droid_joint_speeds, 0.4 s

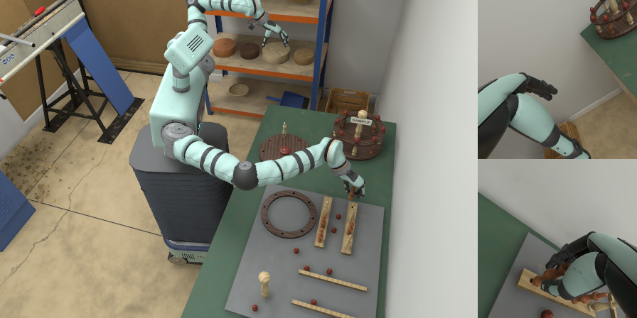R joints 93 58 -77 69 87 -83 90, 693 -312 978, 1 0 -100, 88 -48 1, 13, tips 12 26 105, 20 51 106, 6 52 105. L joints 62 127 -30 123 131 -74 52, 402 369 1147, 0 0 -100, -100 0 0, 81, tips 13 10 103, 18 -89 104, 3 -90 105. Torso joints 207. Base. Camera 452 -1070 2014, -12 65 -75, 99 10 -8

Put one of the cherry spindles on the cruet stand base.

[0.15, 0.20, -0.10, 0.94, 0.10, -0.33, 0.65, 1.00, 0.000, 0.001, 0.000, 0.002, 0.002, 0.000, 0.000, 0.000, 0.000, -0.01, -0.01, 0.01, -0.01, 0.00, -0.01, 0.00, 0.00, 0.000, 0.000, 0.000, 0.000, 0.000, 0.000, 0.000, 0.000, 0.000, -0.001, 0.000, 0.000, 0.000]
